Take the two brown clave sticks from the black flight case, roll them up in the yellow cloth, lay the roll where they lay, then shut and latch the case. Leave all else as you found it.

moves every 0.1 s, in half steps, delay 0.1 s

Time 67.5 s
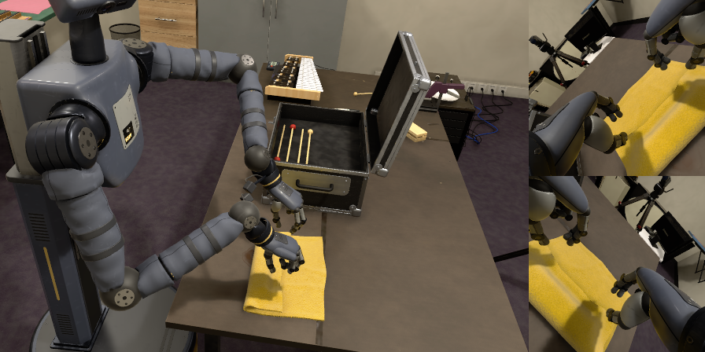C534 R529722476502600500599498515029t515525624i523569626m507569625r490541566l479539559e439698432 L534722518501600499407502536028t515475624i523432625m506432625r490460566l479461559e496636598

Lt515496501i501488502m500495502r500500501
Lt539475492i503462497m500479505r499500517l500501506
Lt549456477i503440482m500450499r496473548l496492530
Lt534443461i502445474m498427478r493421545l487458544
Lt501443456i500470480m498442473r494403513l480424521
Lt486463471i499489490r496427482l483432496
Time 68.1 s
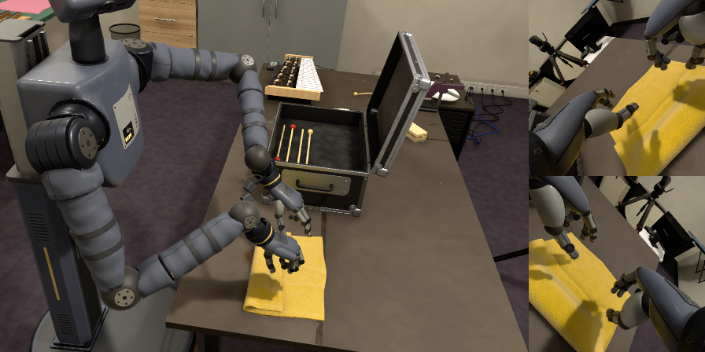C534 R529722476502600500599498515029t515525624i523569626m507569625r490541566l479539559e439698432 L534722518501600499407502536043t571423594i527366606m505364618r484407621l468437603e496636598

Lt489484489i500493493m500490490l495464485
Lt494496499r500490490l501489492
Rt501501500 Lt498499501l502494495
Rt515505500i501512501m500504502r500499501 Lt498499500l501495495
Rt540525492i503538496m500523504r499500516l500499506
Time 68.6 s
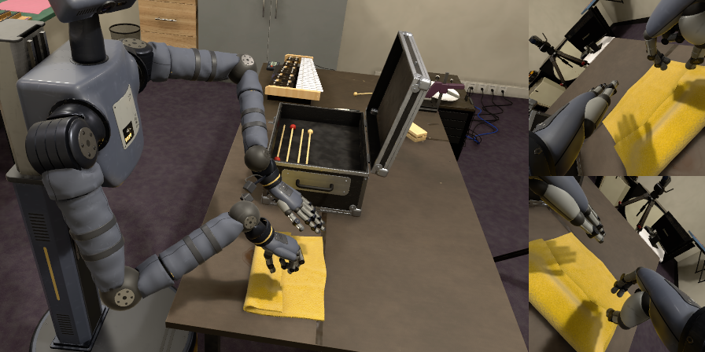C534 R529722476502600500599498515029t515525624i523569626m507569625r490541566l479539559e439698432 L534722518501600499407502536031t557397575i527357597m505346602r483356598l460380589e496636598

Rt549544477i503557484m499557496r496527548l496507529 Lt499499499
Rt534557462i502556473m498568482r493579545l487539543
Rt500557456i500531481m498553475r493597513l479576522
Rt487537471i500513489m499527480r496572482l485573494 Lt501500500
Rt488516487i500506493m499511490r499530481l496538485
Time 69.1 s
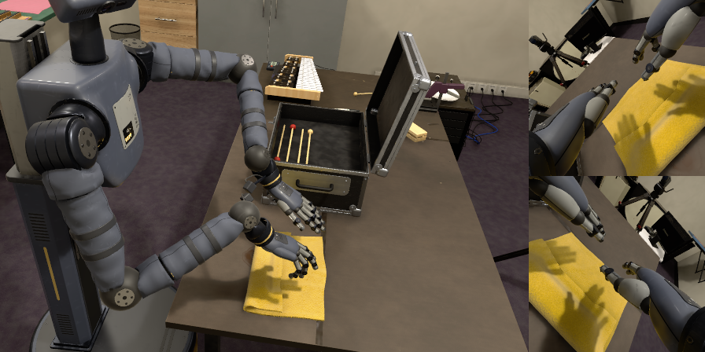C534 R529722476502600500599498515038t570587587i527637604m505642613r483613619l464579606e439698432 L534722518501600499407502536030t556396574i527356597m505346602r483355597l460377585e496636598

Rt494504498m500504496r500510490l501509493 Lt499500500
R496504499500500498500r500504496l501505495 L496502501500500498500t497499500
R479520503502500490500l500505495 L479518503498498489500
R458538508501502480500 L459538504495498481500t499500500e480552513
R440554511502504472500 L439556504490498474500t501501500e467576515
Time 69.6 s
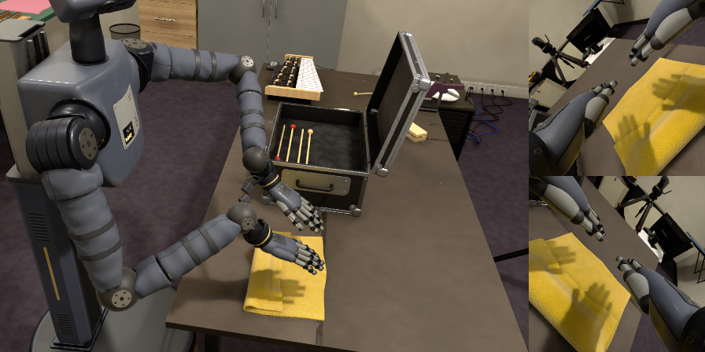C534 R527725477507600501599493515029t556604574i527643597m505653602r482645597l460622586e431700431 L531725519507600498407507535029t554395574i527356597m505346602r483355597l460377585e493642600

R429564513503504466500 L427566502489496470500e455594513
R425570514504504464500 L422570504487494468500t501500500e448600506
R427572515505504466500 L426570504487496468500e446594497
R444572511504504474500e400494543 L443572503490498474500e453580488
R464568508501502482500e442494535 L464570500493498481500e465564480
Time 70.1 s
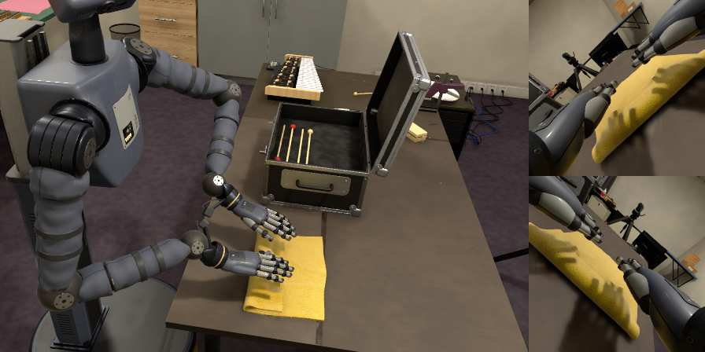C534 R509742480536593504593464510029t556604574i527643597m505653602r482645597l460623585e398701436 L513742519534593489412536530030t556396574i527356597m505346601r483355597l460377585e480666601

R485558504e481498517 L486558500e479542478
R496546501500500498500e504502501 L496544499e489524482
R500532500e511502496 L500532500e494514487
R502522498e511502494 L504522501
R517510497e527504486 L516510499
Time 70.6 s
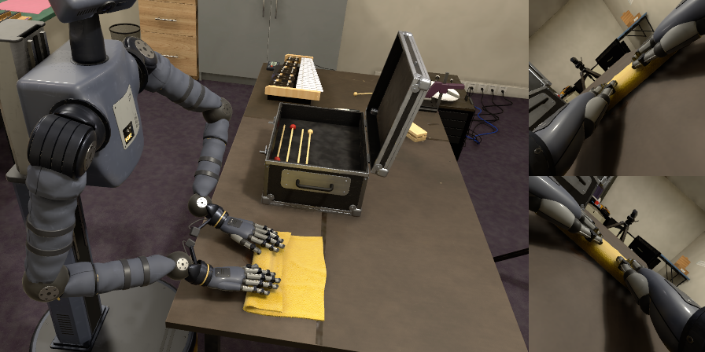C534 R506755481542591504590458510029t556604573i527643597m505653602r482645597l460623585e397701438 L511755519540590487414543528029t555395573i527356597m505346602r483355597l460377585e477673596

R535506494e539506484 L533506497
R550504492t500499502e550506490 L552504494t501502503
R558504491t500499503e558506493 L560502493t501502503
R562502490e560506493 L562500494
R564504490t500498503e561504496 L564504494t501503504
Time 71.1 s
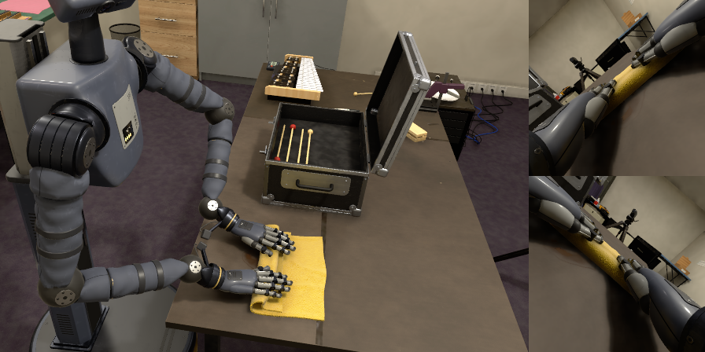C534 R518754480543590505590457509028t556605573i527643597m505653602r482645597l460623585e410702435 L522755518541590486414543528029t556395572i527356597m505346602r483355597l460377585e481671594

R564508490e563500498 L566506494
R564508490t499498504e561498500 L564508494
R562508490t499498504e561498502 L564510494t501503504
R560510489t500498504e558496503 L562510494t502503504
R554510492t500498503e552494506 L556510495
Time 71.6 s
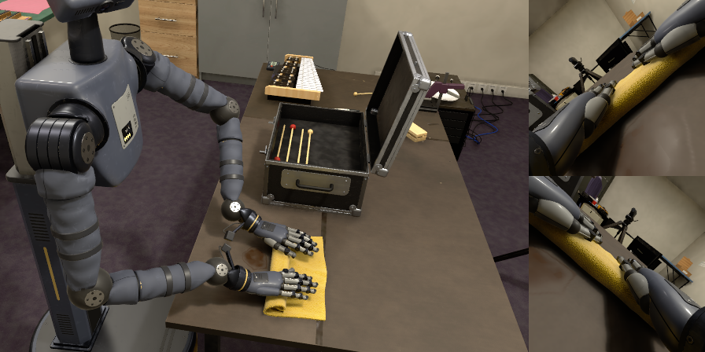C534 R535753478543590505590457509029t555604575i527643597m505653602r482645597l460623585e426702435 L539754516541590485414543528030t555397575i527356597m505346601r483355597l460377585e485668588

R546508493e541494507 L547508495
R532502493e528494502 L533502499
R519496495t501500499e516496499 L520496499t499500500
R513494496e511498498 L514492500t499499499
R509488497t501501498e507498495 L510488500
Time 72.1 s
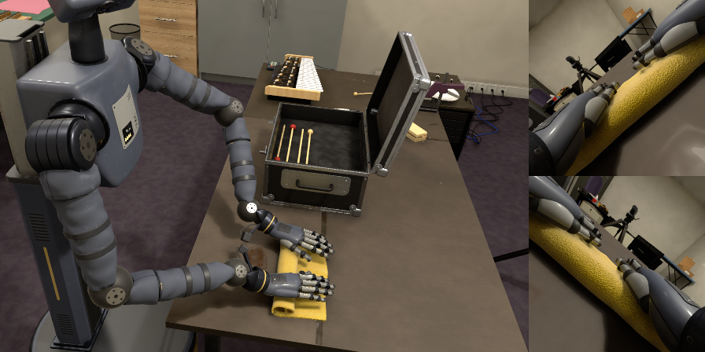C534 R544753477542591504590458510031t555603577i527643597m505653602r482645597l460623585e433700435 L548753515540591487414542529032t556398577i527356597m505346602r483355597l460377585e488667586

R504478499 L504476499t499499498
R500466502 L498466500t499499498
R485460504 L486460502
R475462502 L477460504
R480476501 L482476501
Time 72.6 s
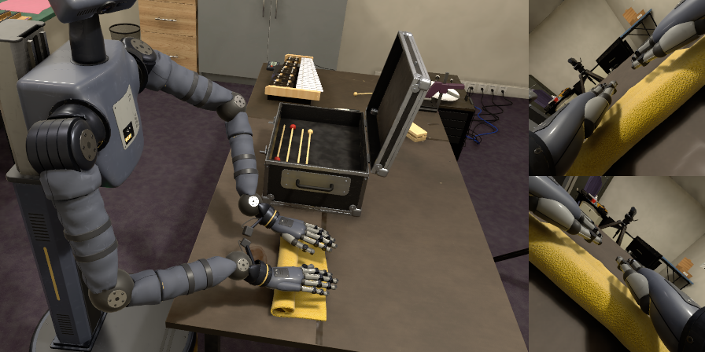C534 R543745477542591504590458509030t556603575i527643597m505653602r482645597l460623585e431700430 L547745515540591487414542528030t555397574i527356597m505346601r483355597l460377585e489662591

Lt500499500
L500500500
Le505494497
L500500500
Lt501500500
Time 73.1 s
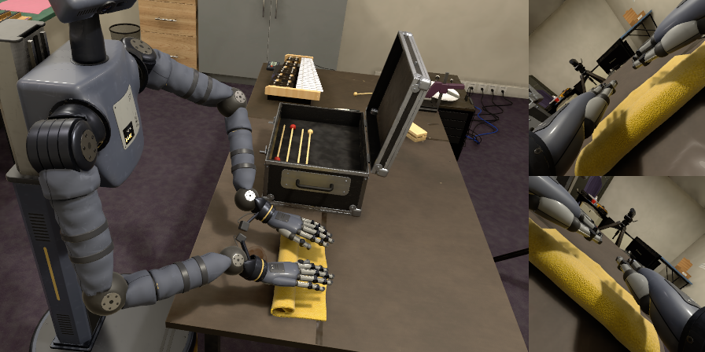C534 R541743477542591504590458510030t556603575i527643597m505653602r482645597l460623585e431700430 L545743515540591487414542528030t555396574i527356597m505346601r483355597l460377585e489661591

R496500501 L494502499
R477502502 L475502502
R453504505 L452504507t499500500
R434504508 L434506508e485512520
R430508509 L428510509t499500500e483514516
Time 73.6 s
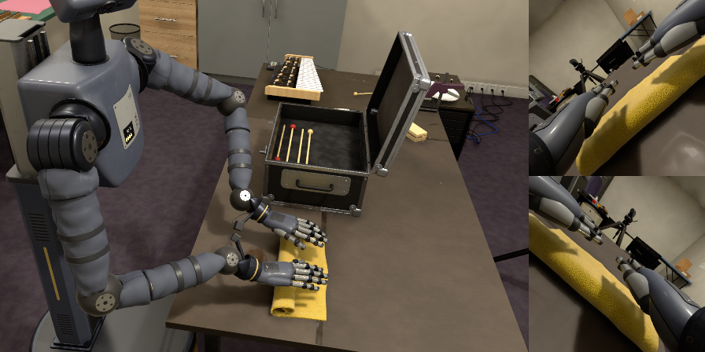C534 R534744478542591504590458510030t556603575i527643597m505653602r482645597l460623585e422701429 L538744516540591487414542528030t557397574i527356597m505346601r483355597l460377585e487663594

R450526506 L449526504t498499500e483520503
R479540503 L479540503e487524490
R496540501 L494540501
R500532500 L500532500t501501500
R500522500 L500522500t501500500
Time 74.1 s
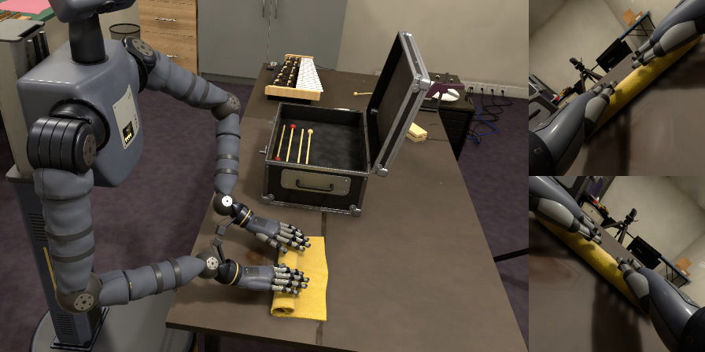C534 R525751479542591504590458510030t556603575i527643597m505653602r482645597l460623585e416702433 L529752517540591487414542528029t555396574i527356597m505346602r483355597l460377585e483668593

R502518500 L502516500
R514514498500500500500 L516512499
R533508495 L535508496t501501502
R550508492 L550506494e516494478
R558506491 L558504493t501502503e518490475
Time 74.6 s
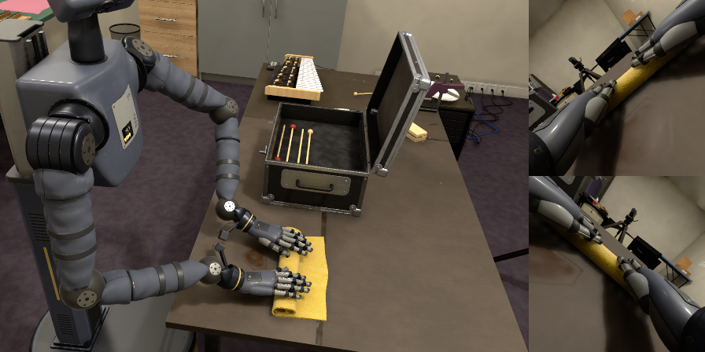C534 R530754478543590505590457509029t555605573i527643597m505653602r482645597l460623585e421702435 L534754516541590486414543528029t556395572i527356597m505346602r483355597l460377585e484669590

R562502492 L562502494t497501503e516492474
R562502492t499499502 L564500494t497501504e516494474
R562502494 L564502494t500502503e515496472
R562502492t499499502 L564502494e513496468
R562502492 L564502494e512496465
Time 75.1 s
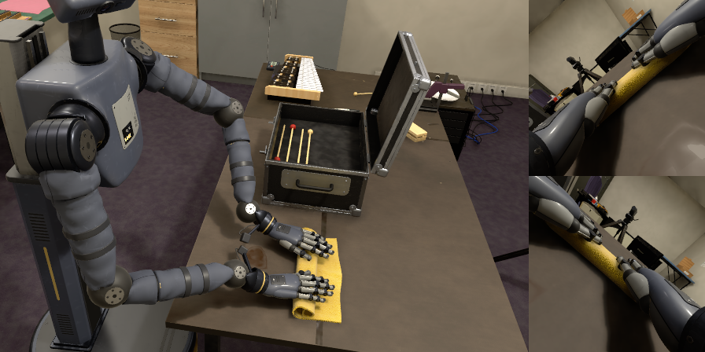C534 R546754476543590505590457509029t556604574i527643597m505653602r482645597l460623585e436700436 L550754515540590486414543528030t555396575i527356597m505346602r483355597l460377585e488667583

R560502493 L560502493e512498463
R550498494 L550500494
R535494496 L537498496
R523492498 L525494498t499500501
R514490500 L516490499
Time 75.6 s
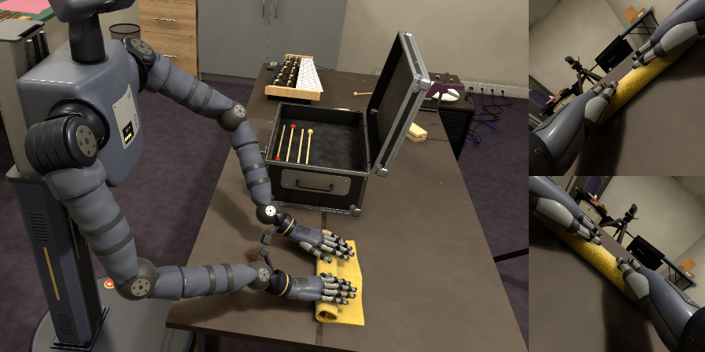C534 R559753475542591505590458509030t556603575i527643597m505653602r482645597l460623585e447696438 L563753513540591486414542528031t556397575i527356597m505346601r483355597l460377585e490666577

R510486500 L510486500
R506482499 L506482499
R500472500t500501499 L500472500t500499499
R490460498 L492462501
R472448485499502504500 L484456497t501500499e514468525
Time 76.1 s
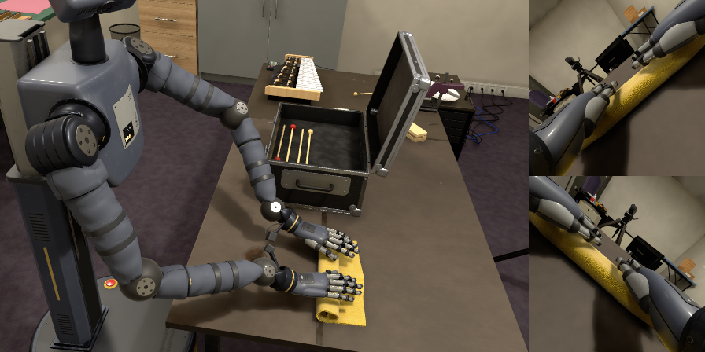C534 R561748475542591504590458509030t556603575i527643597m505653602r482645597l460623585e448695436 L565749513540591487414542529031t556397576i527356597m505346602r483355597l460377585e492664579

R454440472499502508500 L475456492t497499499e513468522
R446438455500502514500 L478460484t498499500e510474514
R446440443499502518500 L485466481t500500499e510480504
R447440437499502518500 L487470478500500502500t501500500
R450440435499504518500 L492470476501498504500
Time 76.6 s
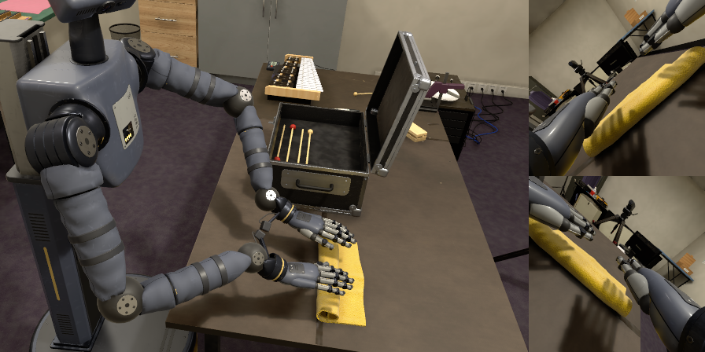C534 R547731464532595502594467508029t556604575i527643597m505653602r482645597l460623585e441691413 L559737510540591487414542528030t555396574i527356597m505346602r483355597l460377585e495655583

R450438433499504520500 L490470474503494509500
R448438433499502520500 L490468472502492512500t501500500
R450438433499504518500 L491470470503490519500
R451442438499504518500e486446435 L491470468506488523500t499500500e522460463
R460450447499502516500 L489470466508484528500t497499500e524456453
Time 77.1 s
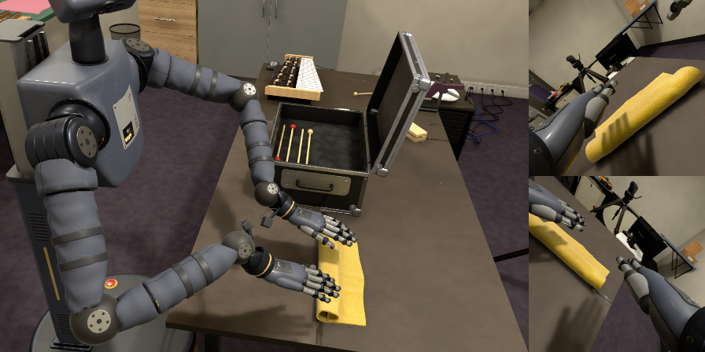C534 R533715446516599501599484505029t556604575i527643597m505653602r482645597l460623585e436679395 L556729502529595492408531523030t557396574i527356597m505346602r483355597l460377585e500648577

R470462459500502512500 L489470466507482530500
R483478477 L491474470506486525500t499500500
L491480478505490521500t501501500
R500500498500500502500 L496490489502492512500
R502500500 Lt501500500
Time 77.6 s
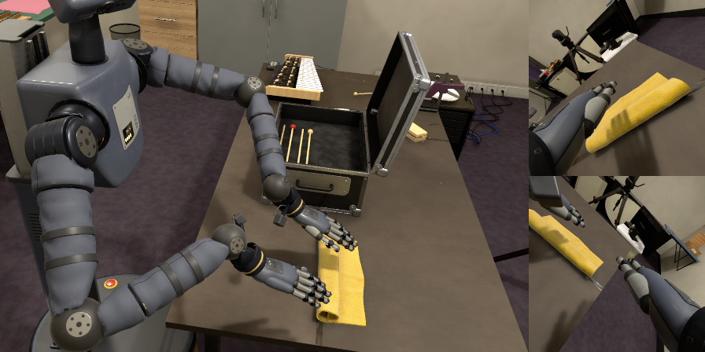C534 R527708439509600500599491504029t556604575i527643597m505653602r482645597l460623585e434674389 L553723495509600499401509512030t554396574i527356597m505346602r483355597l460377585e503641569

L500500500
hold
R504502503 L500500502500502498500
R517510521499500494500 L505504517499506492500
R532520542500498488500 L510508536497510483500
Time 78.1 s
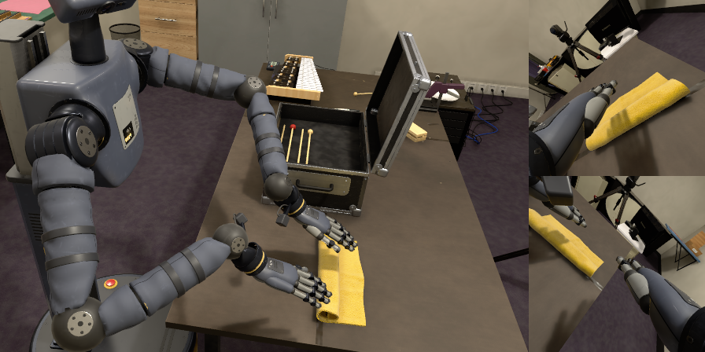C534 R528708439509600500599491504029t556604575i527643597m505653602r482645597l460623585e435675391 L553722495508600499401508512030t555396574i527356597m505346601r483355597l460377585e503641570

R545530562500496486500 L514512553494516477500e491508557
R553536573501496482500 L517514561492518472500
R556538578501496480500 L516516563493520470500
R557540576501496480500 L513516559493518470500
R557540576501496480500 L508510540495512481500
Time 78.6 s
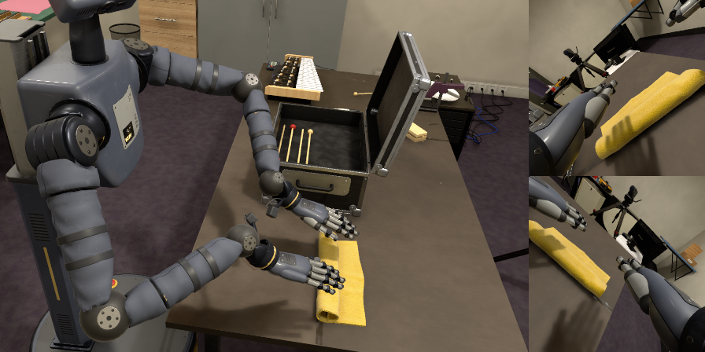C534 R540716455522597501597478507029t556604575i527643597m505653602r482645597l460623585e441685404 L558725508529595492408530524030t555396574i527356597m505346601r483355597l460377585e499645584

R555538576501496480500 L505506519497506491500
R548532564501496482500
R538526551502498486500
R522514528501500492500
R507504509501500496500
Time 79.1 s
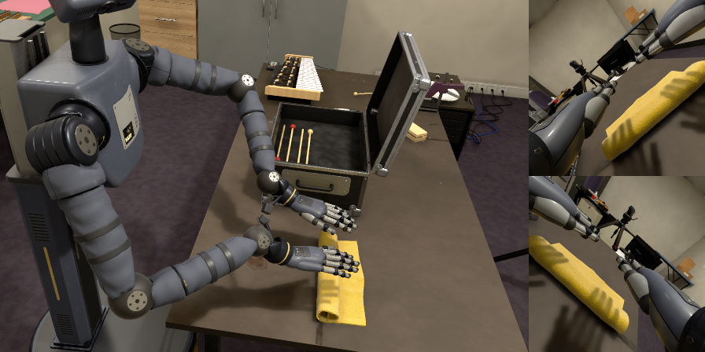C534 R554726474537593504592463509029t556604575i527643597m505653602r482645597l460623585e448692423 L559726514537592488413539529030t555396574i527356597m505346602r483355597l460377585e495648591

hold
hold
hold
hold
R500504500 L500504500
R498518500e503514494 L500516500e502510498
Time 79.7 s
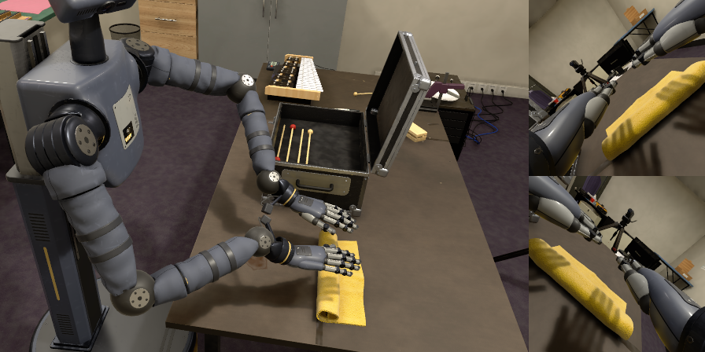C534 R555726475539592504592461509029t556604575i527643597m505653602r482645597l460623585e448693425 L559726514537592488412539529030t555396574i527356597m505346601r483355597l460377585e495649590

R498534500e503532494 L500532500e504528499
R500546498e500544498 L500546500e500544500
R502552500e497544504 L500552500e498550498
R500548500e499542504 L500548500e498546498
R500540500e500540500 L500540500e500540500
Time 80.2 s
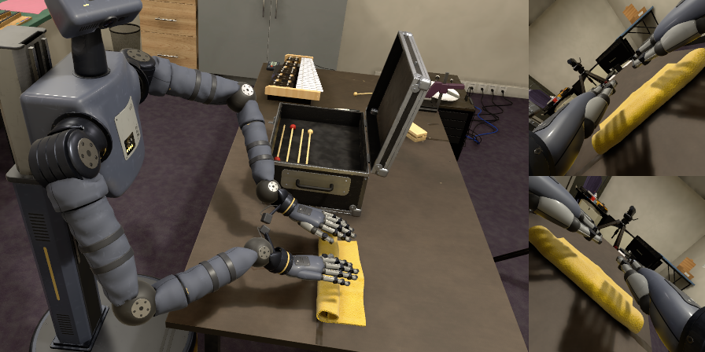C534 R555738475539592504592461509029t556604575i527643597m505653602r482645597l460623585e448703424 L559738514537592488412539529030t555396574i527356597m505346602r483355597l460377585e496660590

R500538500e500540498 L500538500e500538502
R500530500e503540496 L500530502e501534504
R500516500e503526496 L498516502e501520504
hold
hold
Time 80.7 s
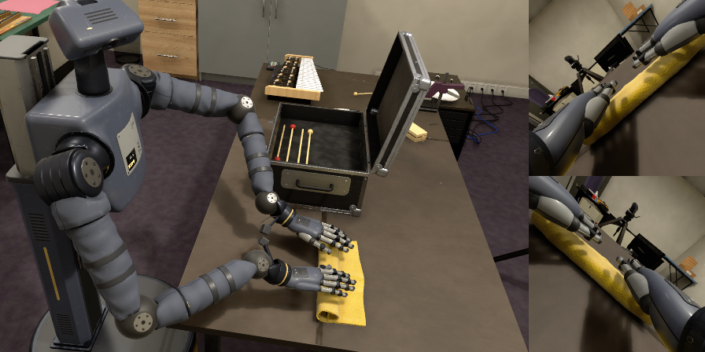C534 R555745475539592504592461509029t556604575i527643597m505653602r482645597l460623585e448711424 L559745514537592488412539529030t555396574i527356597m505346602r483355597l460377585e496666590

hold
hold
R502524500 L506524499
R504544499 L511544498
R504544499 L506544499
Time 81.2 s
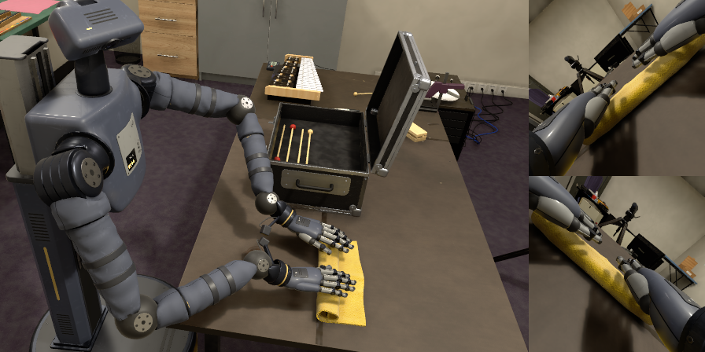C534 R555748475539592504592461509029t556604575i527643597m505653602r482645597l460623585e448712425 L560749514537592488412539529030t555396574i527356597m505346602r483355597l460377585e495670588

R506532501 L504532499
R512518498 L512518498e500508486
R523508496 L523508498e505500483
R531506495 L531504497e507498483
R533506495t500499502 L533506497t500501502e505500483
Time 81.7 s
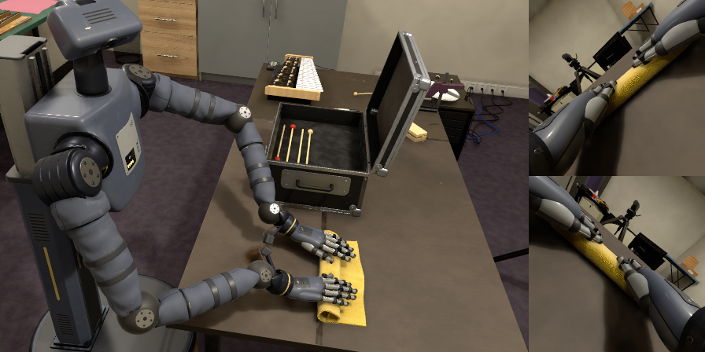C534 R559753475539592505591460509029t556605573i527643597m505653602r482645597l460623585e451711428 L564754513537592487413540529029t555395573i527356597m505346601r483355597l460377585e495673584

R531506497 L531504497e505500481
R527506496 L529504499e505500481
R519506497 L518506499t501502502
R509506497t501498502 L508506499
Lt500501502
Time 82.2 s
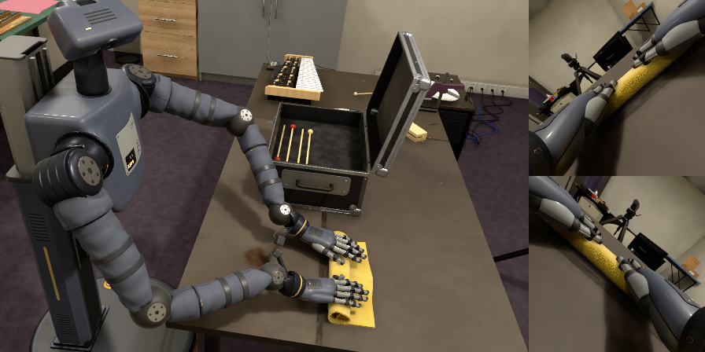C534 R566754474540592505591460509029t556604574i527643597m505653602r482645597l460623585e455709430 L570754512538592487413540528030t556396574i527356597m505346602r483355597l460377585e496673581

Rt500498502
Lt499501502
R504506499 L504506501
R516506499t499499502 L516506499t499501502
R529506497t498500502 L529506497
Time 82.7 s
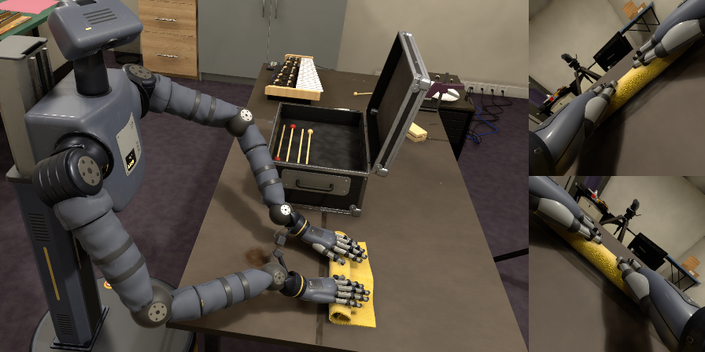C534 R567753474540592505591460509030t556603574i527643597m505653602r482645597l460623585e456709430 L571753512538592487413540529030t556396574i527356597m505346602r483355597l460377585e496673580

R535506496 L535506496
R533506495 L533506497
R519506497 L520506499t499500502
R506506499
hold
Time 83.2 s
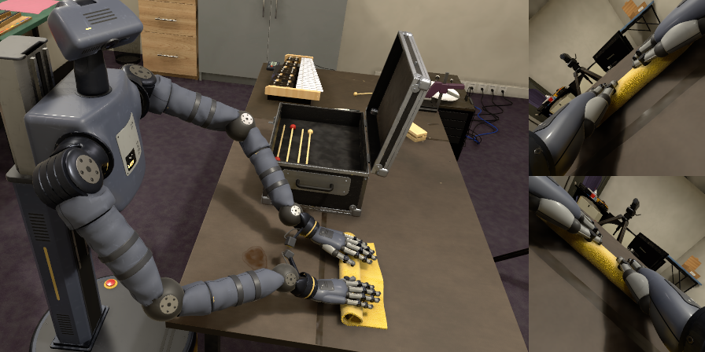C534 R573753473540592505591460509029t555604575i527643597m505653602r482645597l460623585e461706433 L578753512538592487413540529030t557397575i527356597m505346601r483355597l460377585e497674576

Lt500501501
Rt500500501 L502506500t498500501
R502506498498502500500 L502504500500500500500
R502504498498502498500 L502502500500500498500
R502502498498500498500 L502502500501500496500
R504502499498500498500t500499501 L504500501501500496500
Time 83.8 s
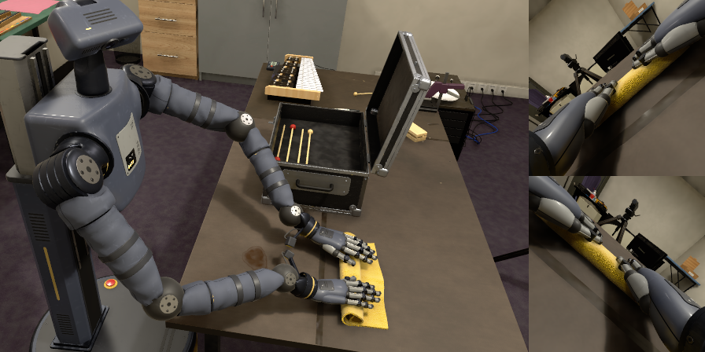C534 R574753473541591504591458509029t556604574i527643597m505653602r482645597l460623585e461707433 L578753511539591487414541529030t555396575i527356597m505346601r483355597l460377585e496674577

R507500497499500496500 L506500501499500496500
R510500500t499500501 L512500500
R518500499 L518500499e505498483
R525500496500500500500 L525500496e506496475
R527502496 L527502496
